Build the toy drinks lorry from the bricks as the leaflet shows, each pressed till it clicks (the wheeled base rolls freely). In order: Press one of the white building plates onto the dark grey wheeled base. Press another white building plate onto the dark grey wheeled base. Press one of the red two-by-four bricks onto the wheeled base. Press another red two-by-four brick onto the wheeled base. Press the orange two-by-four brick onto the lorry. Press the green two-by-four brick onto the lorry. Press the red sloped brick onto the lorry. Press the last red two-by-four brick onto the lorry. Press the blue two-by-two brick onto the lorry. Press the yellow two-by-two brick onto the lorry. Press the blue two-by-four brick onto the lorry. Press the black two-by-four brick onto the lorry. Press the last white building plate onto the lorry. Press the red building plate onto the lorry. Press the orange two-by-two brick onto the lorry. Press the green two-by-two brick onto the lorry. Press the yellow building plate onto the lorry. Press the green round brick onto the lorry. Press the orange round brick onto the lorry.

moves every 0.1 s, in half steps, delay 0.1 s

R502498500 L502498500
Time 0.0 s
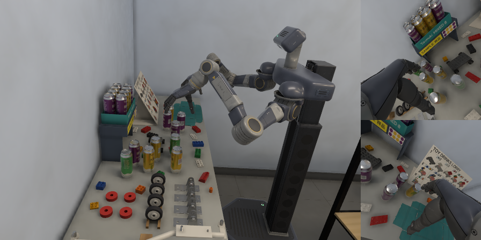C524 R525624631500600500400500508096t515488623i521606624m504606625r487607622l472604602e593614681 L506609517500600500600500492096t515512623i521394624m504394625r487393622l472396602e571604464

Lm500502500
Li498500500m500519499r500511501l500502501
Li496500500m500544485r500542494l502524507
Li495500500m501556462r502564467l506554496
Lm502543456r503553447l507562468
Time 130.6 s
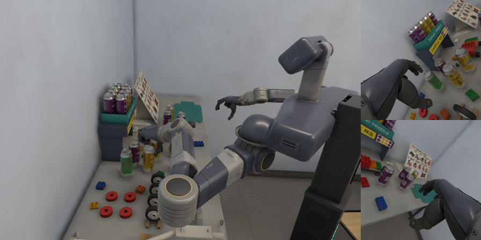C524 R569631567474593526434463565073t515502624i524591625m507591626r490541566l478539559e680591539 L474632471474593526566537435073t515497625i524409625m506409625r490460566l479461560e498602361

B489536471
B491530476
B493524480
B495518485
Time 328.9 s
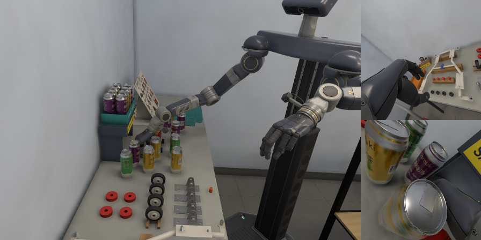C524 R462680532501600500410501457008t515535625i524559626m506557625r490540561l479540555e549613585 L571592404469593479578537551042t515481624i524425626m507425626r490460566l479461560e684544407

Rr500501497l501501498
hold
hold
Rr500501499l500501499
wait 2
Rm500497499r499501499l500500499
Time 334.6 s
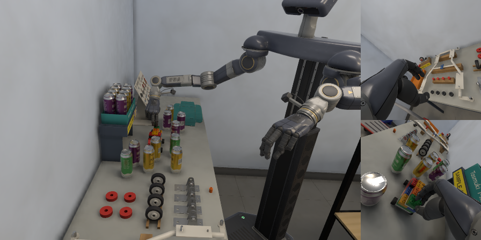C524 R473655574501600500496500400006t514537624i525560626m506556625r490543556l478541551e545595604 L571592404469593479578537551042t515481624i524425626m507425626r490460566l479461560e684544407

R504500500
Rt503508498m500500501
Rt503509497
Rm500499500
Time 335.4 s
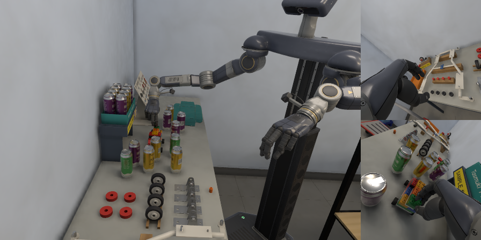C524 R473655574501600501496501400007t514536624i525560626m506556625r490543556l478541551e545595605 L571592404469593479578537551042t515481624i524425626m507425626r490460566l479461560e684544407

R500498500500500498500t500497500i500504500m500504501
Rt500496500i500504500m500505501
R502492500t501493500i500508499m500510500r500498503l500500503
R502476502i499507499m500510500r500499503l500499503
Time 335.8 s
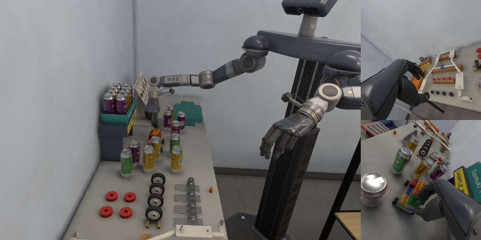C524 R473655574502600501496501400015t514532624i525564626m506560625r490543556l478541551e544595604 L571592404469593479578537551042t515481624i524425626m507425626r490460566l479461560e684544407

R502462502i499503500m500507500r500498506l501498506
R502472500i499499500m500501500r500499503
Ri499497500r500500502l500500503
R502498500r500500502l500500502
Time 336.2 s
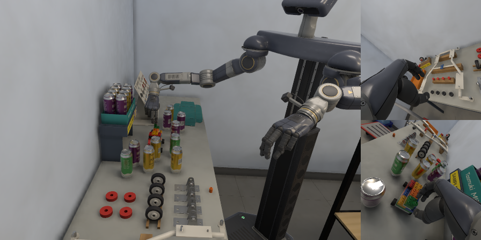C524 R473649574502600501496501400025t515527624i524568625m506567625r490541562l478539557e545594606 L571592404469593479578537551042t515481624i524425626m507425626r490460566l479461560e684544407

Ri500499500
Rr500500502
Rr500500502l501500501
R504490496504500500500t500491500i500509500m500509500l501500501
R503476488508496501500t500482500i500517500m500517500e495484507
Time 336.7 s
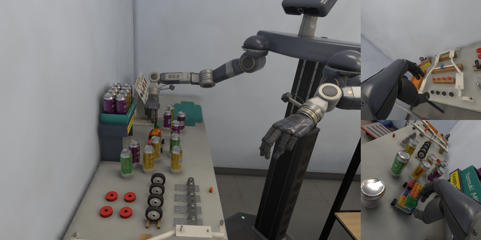C524 R473649574503600502496502400027t515526624i524568625m506568625r490541565l479539559e544594606 L571592404469593479578537551042t515481624i524425626m507425626r490460566l479461560e684544407

R503474470514492501500t500479500i500520500m500521500r500499501
R507488447520492500500i500514500
R507510443520492502500m500507500r500499501
R505526463516492502500
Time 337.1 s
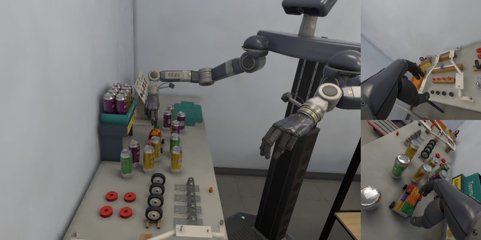C524 R473647565501599515502515401067t515506624i524588625m506588625r490540566l479539559e542591604 L571592404469593479578537551042t515481624i524425626m507425626r490460566l479461560e684544407

R505524486508494501500
R504512498502498500500
hold
hold
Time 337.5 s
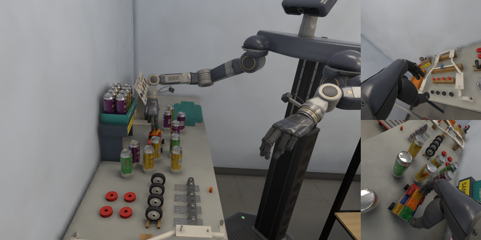C524 R474650563501598519504519402068t515505624i524588625m506589625r490540566l479539559e541592603 L571592404469593479578537551042t515481624i524425626m507425626r490460566l479461560e684544407

hold
R502500498500500502500
R504504498500498504500
R504508498
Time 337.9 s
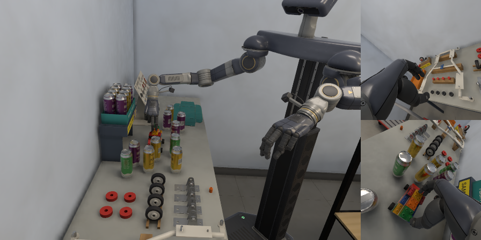C524 R474651563499598519505519402068t515505624i524588625m506589625r490540566l479539559e541593603 L571592404469593479578537551042t515481624i524425626m507425626r490460566l479461560e684544407

R504510500498498502500
R502510502
R502510504500500500500
R504510504502500500500
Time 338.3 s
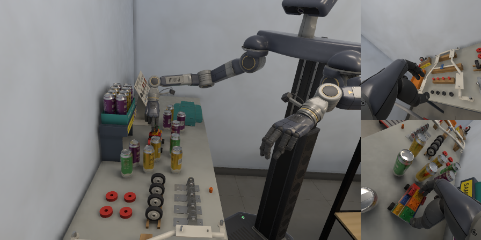C524 R474653563498598519505519402069t515504624i524588625m506589625r490540566l479539559e542594602 L571592404469593479578537551042t515481624i524425626m507425626r490460566l479461560e684544407

R506512503
R506516503502500498500
R507520505
R507524507t502502500i501502500
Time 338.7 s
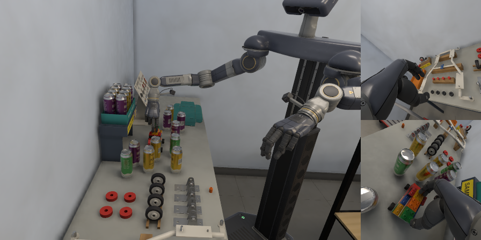C524 R474653563498598519505519402069t514503624i523587625m506588625r490540566l479539559e542594602 L572592404469593479578537551042t515481624i524425626m507425626r490460566l479461560e684544407

R507528507t502503500
R500500500500500500500t502504501m501502501
Rt503505501i501504501m501503501
Ri500502500
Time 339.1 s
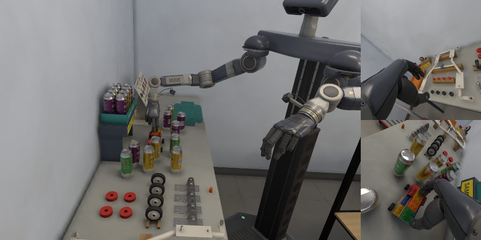C524 R474653563498598518505518402069t515504624i524589625m507589626r490540566l479539559e542594602 L571592404469593479578537551042t515481624i524425626m507425626r490460566l479461560e684545407

Ri500499500m500500499
Rm499500500
Rt501503500i500499500
hold
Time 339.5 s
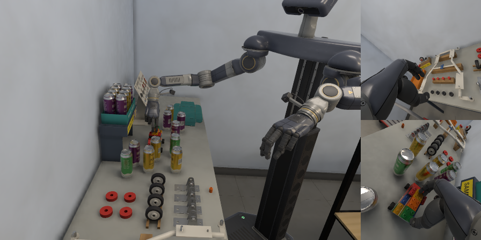C524 R474653563498598519505519402069t515505624i524589625m506589625r490540566l479539559e542594602 L571592404469593479578537551042t515481624i524425626m507425626r490460566l479461560e684544407

R504498500
R504474500
R502456502
R502466502500500500500t500499500
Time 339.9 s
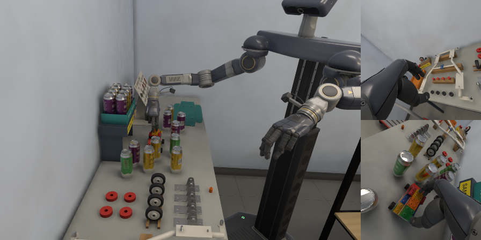C524 R474648563498598519505519402066t516507624i524589625m506589626r490540566l479539559e542593603 L571592404469593479578537551042t515481624i524425626m507425626r490460566l479461560e684544407

Rt499498500
hold
Rt499498500
R502498500
Rt500501500i500499500m500499500
R506482495500504500500t500509500i500490500m500491500
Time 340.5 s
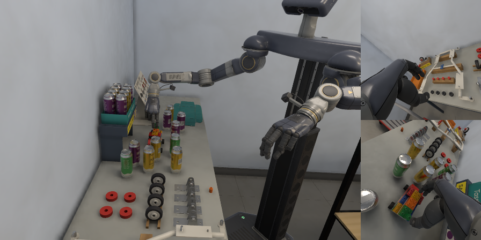C524 R474647563498598519505519402069t515505624i524589625m506589626r490540566l479539559e542592604 L571592404469593479578537551042t515481624i524425626m507425626r490460566l479461560e684544407

R513456487498510500500t500512500i500488500m500488500
R531448463494516501500t500511500i500488500m500488500e516500519
R556458432492522501500t500510500i500488500m500487500e528516515
R572474411494522499500t500509500i500495500m500494500e531528507
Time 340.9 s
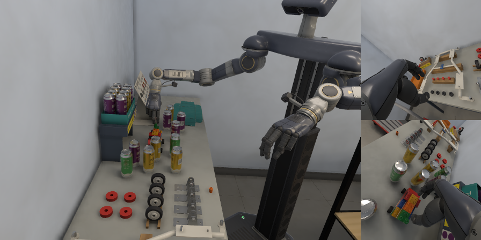C524 R479639557500599517496517401045t515516625i524576625m506577626r490540566l479539559e546593607 L571592404469593479578537551042t515481624i524425626m507425626r490460566l479461560e684544407

R577484404494518499500t500508500i500495500m500494500e526532498
R577490404494516501500t500503500i500497500m500497500e519532490
R577496404496514500500t500500499i500499500m500498500
R577502404496514500500t500504499i499496500m500496499r500500499l500500499
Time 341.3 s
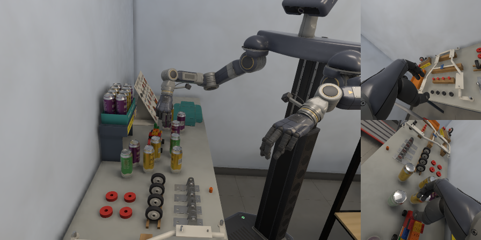C524 R495635535502599513483513402030t516524625i524570625m506569626r490540566l479539559e551600605 L571592404469593479578537551042t515481624i524425626m507425626r490460566l479461560e684544407

R575504405496514500500t499500500i500499500m500499500r500501500l500500501
R578508406496514500500t500504500i500498500m500497499l500499500e499528468
R578512406494512501500t500507499i500496499m500497499r500500497l500500498e496526462
R576516407494512501500t500501500i500501500m500501500r500499500l501500500
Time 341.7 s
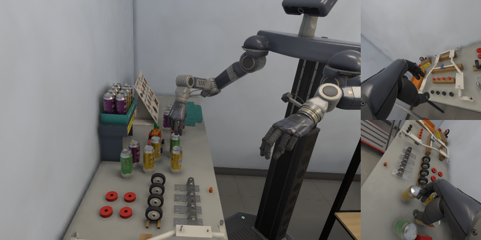C524 R512637514502599510473510404026t515526624i524568625m506567625r490541566l479539560e551607598 L571592404469593479578537551042t515481624i524425626m507425626r490460566l479461560e684544407

R576520407496514500500t500498500i500501500l500500501
R576528409496514500500r500500502
R574534411496514502500
R570542413494516503500
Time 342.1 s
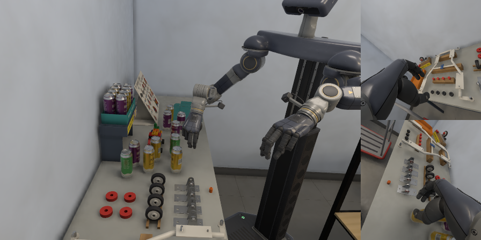C524 R528642493503600506463507407027t515526624i524568625m506568625r490540566l478539560e551615585 L571592404469593479578537551042t515481624i524425626m507425626r490460566l479461560e684544407

R569550417494516503500e520532438
R561566426494518503500e529532445
R551584439494520503500e546534456
R534586461494516503500e550530473
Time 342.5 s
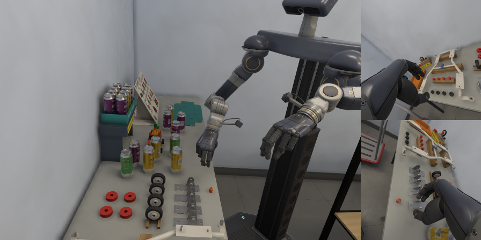C524 R542655475502600503451503413027t515526624i524568625m506568625r490540566l478539560e558622572 L572592404469593479578537551042t515481624i524425626m507425626r490460566l479461560e684544407

R518576482496512502500e541520492
R506550497
R500520504498502502500
R498504504
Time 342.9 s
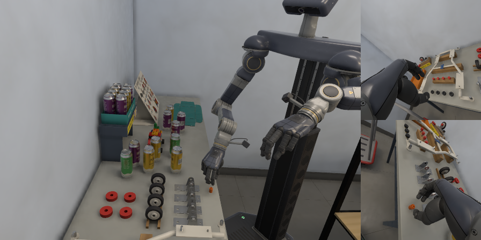C524 R546669471501600501445501416027t515526624i524568625m506568625r490540566l478539560e564625571 L572592404469593479578537551042t515481624i524425626m507425626r490460566l479461560e684544407

hold
hold
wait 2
R498498504
hold
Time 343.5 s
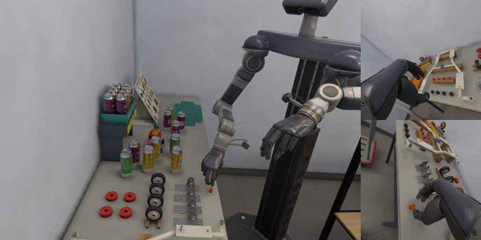C524 R545669471500600500445500417027t515526624i524568625m506568625r490540566l478539560e565625571 L572592404469593479578537551042t515481624i524425626m507425626r490460566l479461560e684544407

hold
R500504502
R498524500
R496544500
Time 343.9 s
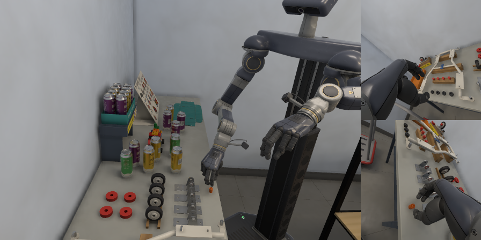C524 R545672471500600500445500417027t515526624i524568625m506568625r490540566l478539560e565625571 L572592404469593479578537551042t515481624i524425626m507425626r490460566l479461560e684544407

R498546502
R500538504
R500524504
R500512502
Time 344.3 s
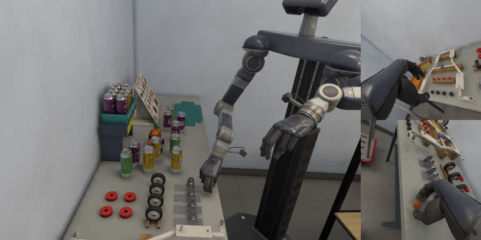C524 R545680471500600500445500416027t515526624i524568625m506568625r490540566l478539560e567626571 L572592404469593479578537551042t515481624i524425626m507425626r490460566l479461560e684544407

hold
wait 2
Rt500504500i500495500m500495500
hold
Rm500495500
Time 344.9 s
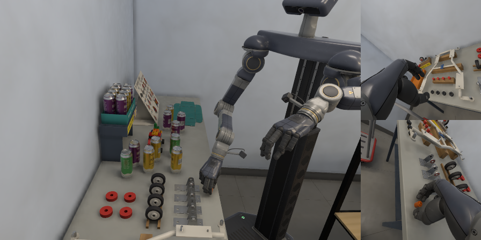C524 R545681471500600500445500417024t515527624i524566625m506566625r490540566l478539560e567626571 L572592404469593479578537551042t515481624i524425626m507425626r490460566l479461560e684544407

R500500504t500503500i500495500m500495500
Rt500503500i500495500m500495500
Ri500495500m500495500
Rt500503500i500495500m500495500
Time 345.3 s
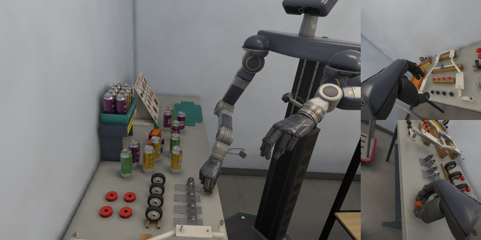C524 R545681471500600500445500417013t515531624i524560625m506560625r490540566l478539560e567626571 L572592404469593479578537551042t515481624i524425626m507425626r490460566l479461560e684544407

Rt500503500i500495500m500495500
Rt500499500i500499500m500495500
Rt500501500i499498499m500499499
Rt500506498i499497498m500498498r500500499l501500499
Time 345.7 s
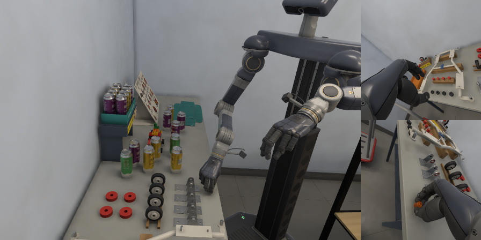C524 R545681471500600500445500417010t515531624i524557626m506555626r490540566l478539560e567626571 L572592404469593479578537551042t515481624i524425626m507425626r490460566l479461560e684544407

Rt501511497i499496498m500498498r500500497l501500497
Rt500508498i500497499m500498499
Rr500500497
Ri499496499m500497499r500500497l501500497
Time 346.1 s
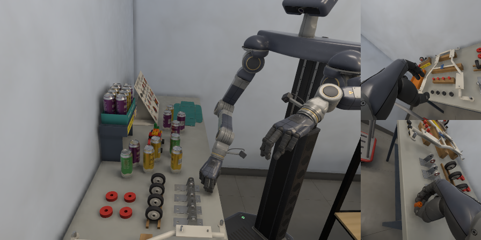C524 R545681471500600500445500417008t515533624i524557625m506556625r490540563l479539557e567626571 L572592404469593479578537551042t515481624i524425626m507425626r490460566l479461560e684544407

hold
Rr500500497
Rt501507498r500500497l500500498
hold
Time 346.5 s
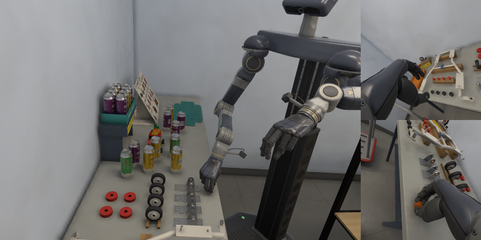C524 R545681471500600500445500417008t515533624i524557625m506556625r490540560l479539555e567626571 L572592404469593479578537551042t515481624i524425626m507425626r490460566l479461560e684544407

Rt501508498r500501498l500501498
Rr500501498
Ri499495499
Rm500496498r499501499l500501499
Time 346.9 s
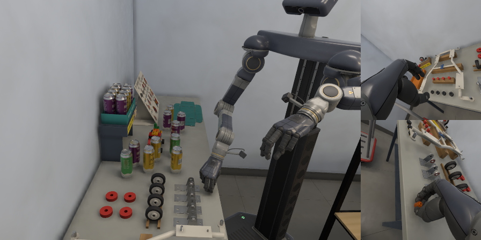C524 R545681471500600500445500417008t515533624i524557626m506556625r491540558l479540553e567626571 L572592404469593479578537551042t515481624i524425626m507425626r490460566l479461560e684544407

Rr499501499l500501499
Rt501508498i499495498
Rr500501499l500501499
Rt501509497r500502499
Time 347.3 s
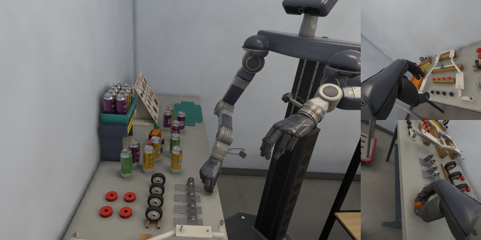C524 R545681471500600500445500417008t515533624i524556626m506555625r490541557l478541552e567626571 L572592404469593479578537551042t515481624i524425626m507425626r490460566l479461560e684544407

R502500502
hold
hold
R500500504
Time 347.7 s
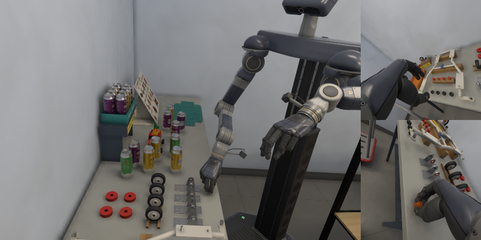C524 R545681471500600500445500417008t515533624i524557625m506556625r490543556l478542551e567626571 L572592404469593479578537551042t515481624i524425626m507425626r490460566l479461560e684544407

hold
hold
R500468504
R497434508e478492506
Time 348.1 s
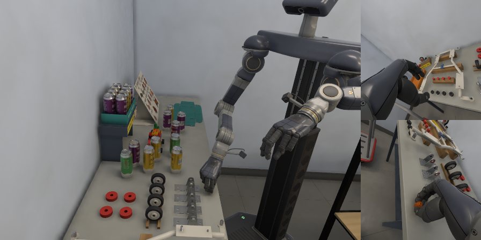C524 R545678471500600500445500417008t515533624i524557625m506556625r490543556l478542551e567626572 L572592404469593479578537551042t515481624i524425626m507425626r490460566l479461560e684544407

R484408524
R470398541
R458404562
R447418577e473472557
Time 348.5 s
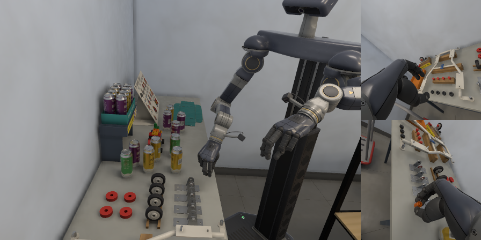C524 R539658479500600500445500417008t515533624i524557625m506556625r490543556l478542551e562623578 L572592404469593479578537551042t515481624i524425626m507425626r490460566l479461560e684544407

R440432588
R434444593
R433456597
R431464599
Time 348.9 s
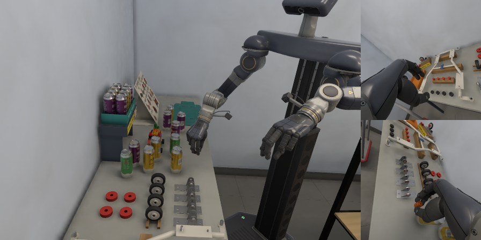C524 R525645499500600500445500417008t515533624i524557625m506556625r490543556l478542551e560616593 L571592404469593479578537551042t515481624i524425626m507425626r490460566l479461560e684544407

R431470599
R429474601
R429480601500498498500e507458558
R429486601e507460550
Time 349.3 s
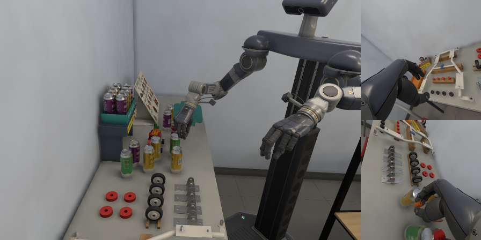C524 R509639521500600500446500416008t515533624i524557625m506556625r490543556l478542551e562607607 L571592404469593479578537551042t515481624i524425626m507425626r490460566l479461560e684544407

R429490601e508466539
R429494601
R429498601
R429504601
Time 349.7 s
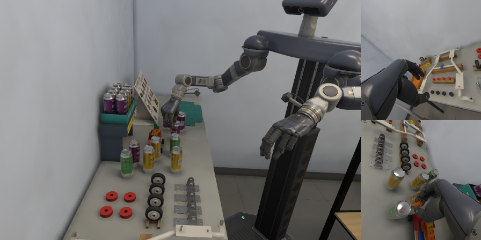C524 R493638543501600500446500416008t515533624i524557625m506556625r490543556l478542551e564601614 L571592404469593479578537551042t515481624i524425626m507425626r490460566l479461560e684544407

R429514601e489480511
R435522595e484482505
R452532571e488494497
R472540543e493504493
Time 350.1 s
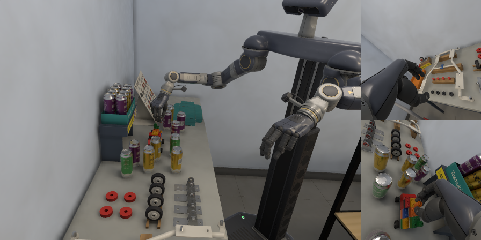C524 R479643562501600500446500416008t515533624i524557625m506556625r490543556l478542551e561598615 L571592404469593479578537551042t515481624i524425626m507425626r490460566l479461560e684544407

R490528521
hold
hold
hold
